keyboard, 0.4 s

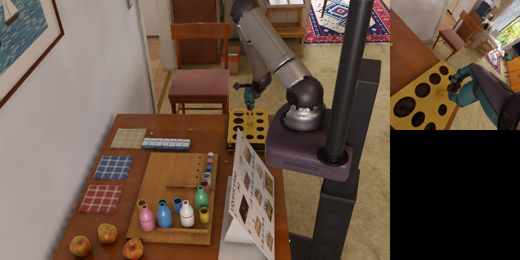R 185 1041 1521, -1 100 0, -16 0 99, 22, tips 15 28 124, 24 65 125, 6 66 126, -10 42 56, -22 41 51. Base. Camera 1200, -4 61 79, 100 7 0

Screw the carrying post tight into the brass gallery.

> r1 e13 x15 thumb 0 8 -4 index 0 -4 -2 middle 0 -3 -2 ring 0 1 0
